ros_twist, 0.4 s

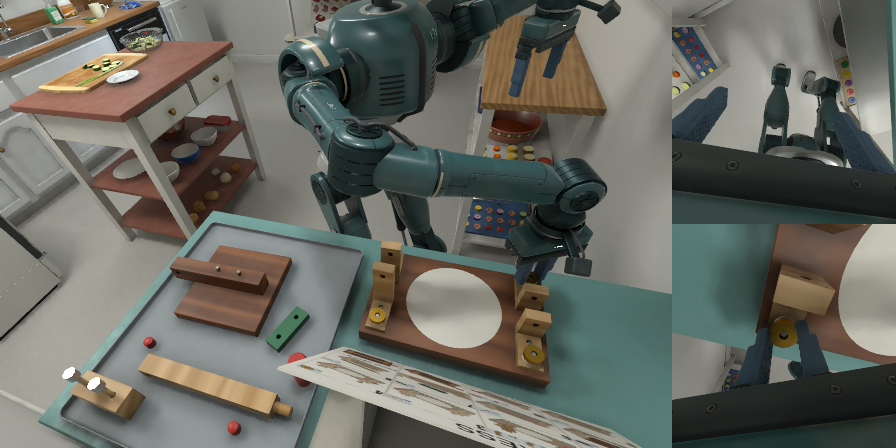R 542 -97 76, 2 2 -100, -44 -90 -2, 26. L 313 163 286, 0 0 -100, 0 -100 0, 110. Base. Camera 663 -563 613, -61 36 -70, 59 80 -10

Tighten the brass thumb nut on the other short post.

right_twist: {linear: {x: 0.000, y: 0.000, z: 0.000}, angular: {x: 0.01, y: 0.02, z: -2.02}}
right_gripper: {position: 0.020}
left_twist: {linear: {x: 0.000, y: 0.000, z: 0.000}, angular: {x: 0.00, y: 0.00, z: 0.00}}
left_gripper: {position: 0.110}
cmd_vel: {linear: {x: 0.000, y: 0.000}, angular: {z: 0.000}}
